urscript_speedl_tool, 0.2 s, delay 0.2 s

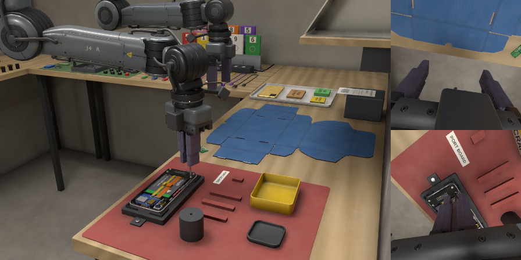R -21 355 723, 0 100 0, 68 0 -74, 12. L 66 286 1101, 0 100 0, -45 0 -89, 94. Base. Camera 426, -1 37 93, 100 2 0

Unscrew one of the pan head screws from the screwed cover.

speedl(in_tool([0.000, 0.000, 0.000, 0.01, 0.01, -2.14]), a=5) # right
rq_move(255) # right
speedl(in_tool([0.000, 0.000, 0.000, 0.00, 0.00, 0.00]), a=5) # left
rq_move(0) # left
set_base([0.000, 0.000, 0.00])
